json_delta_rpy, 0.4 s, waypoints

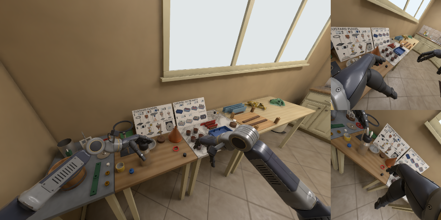R 455 -247 342, 0 0 -100, 94 34 0, 96, tips 15 -12 123, 21 106 124, 4 106 125, -13 107 122, -28 104 102. L 524 27 349, -25 -78 -57, -95 31 0, 96, tips 15 12 123, 21 -106 124, 4 -106 125, -13 -107 122, -28 -104 102. Base. Head -8 30. Camera 123 -12 806, 86 -12 -50, -13 -99 0

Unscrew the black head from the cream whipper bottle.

{"right": {"position": {"x": -1.6, "y": -0.1, "z": 0.7}, "rotation": {"roll": -0.1, "pitch": 0.1, "yaw": -0.3}}, "left": {"position": {"x": -1.7, "y": 0.0, "z": 0.8}, "rotation": {"roll": -0.1, "pitch": 0.1, "yaw": 0.2}}, "base": {"forward": 40.1, "left": -10.8, "turn_left": 4.7}}
